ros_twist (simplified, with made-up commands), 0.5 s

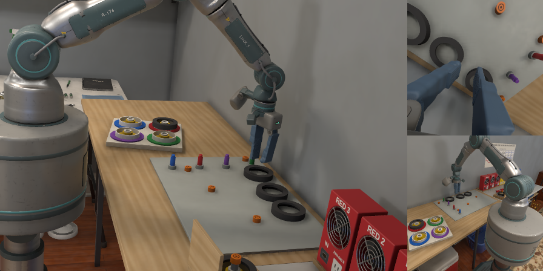R 672 -9 102, 0 1 -100, -40 92 1, 30. Base. Camera 40 -1373 676, 30 89 -33, 95 -28 11

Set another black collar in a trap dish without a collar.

twist: {linear: {x: 0.018, y: -0.046, z: -0.084}, angular: {x: 0.00, y: 0.00, z: 0.00}}
gripper: {position: 0.030}
cmd_vel: {linear: {x: 0.000, y: 0.000}, angular: {z: 0.000}}
